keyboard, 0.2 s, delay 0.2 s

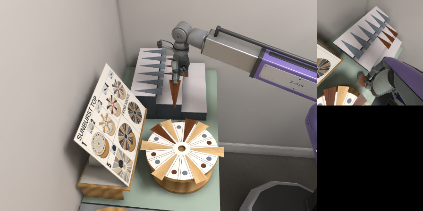R 38 828 1008, -10 81 -58, 6 58 81, 0, tips 15 42 122, 24 53 121, 5 51 123, -7 29 64, -17 31 56. Base. Camera 1109, -3 69 72, 100 4 0

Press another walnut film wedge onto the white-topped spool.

> a8 r1 s43 i1 q22 j1
